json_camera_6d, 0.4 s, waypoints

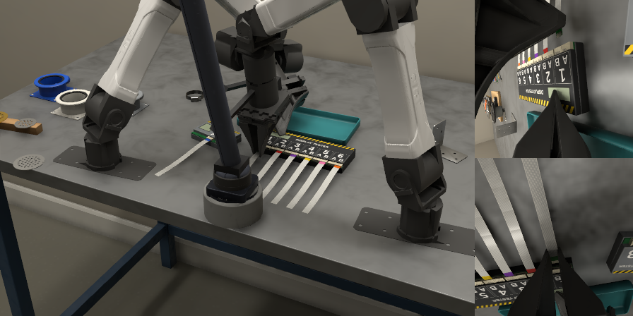R 39 -14 1260, 12 75 65, -87 -23 43, 10. L 85 -54 1317, 42 81 -40, -22 52 82, 0. Camera 647, -2 -86 -50
{"right": {"position": [0.039, -0.014, 1.260], "rotation": [-0.477, 0.617, -0.626, -0.870, -0.232, 0.434], "gripper": 0.010}, "left": {"position": [0.085, -0.054, 1.317], "rotation": [-0.880, 0.259, -0.398, -0.219, 0.521, 0.825], "gripper": 0.000}}

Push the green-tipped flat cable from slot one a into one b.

{"right": {"position": [0.044, -0.017, 1.263], "rotation": [-0.477, 0.617, -0.626, -0.870, -0.232, 0.434], "gripper": 0.000}, "left": {"position": [0.085, -0.054, 1.317], "rotation": [-0.880, 0.261, -0.397, -0.218, 0.521, 0.825], "gripper": 0.000}}
